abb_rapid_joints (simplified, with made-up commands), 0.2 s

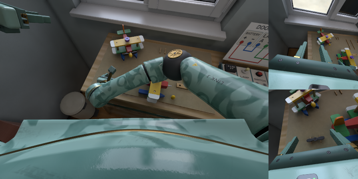R joints 69 -16 -115 82 68 -124 -12, 406 94 909, 74 -19 -64, -24 -97 1, 110. L joints 102 88 -95 126 -118 45 10, 488 326 1180, 75 -35 -57, -42 -91 1, 44. Torso joints 405. Base. Camera 104 1 1419, 41 0 -91, 0 -100 0
T_ROB_R: MoveAbsJ [68.6,-15.6,-114.9,82.4,68.2,-123.9,-12.1], v10, fine, tool0;
T_ROB_R: g_MoveTo 110.0;
T_ROB_L: MoveAbsJ [101.7,87.6,-95.0,125.8,-117.7,44.8,10.4], v10, fine, tool0;
T_ROB_L: g_MoveTo 43.8;
Set_torso [405.1];
Set_base [0.0,0.0,0.0];

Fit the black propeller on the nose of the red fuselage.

T_ROB_R: MoveAbsJ [63.6,-15.8,-115.1,77.5,61.2,-119.9,-16.0], v150, fine, tool0;
T_ROB_R: g_MoveTo 109.6;
T_ROB_L: MoveAbsJ [101.8,87.6,-95.0,125.9,-117.9,45.0,10.6], v10, fine, tool0;
Set_base [0.0,0.1,0.0];
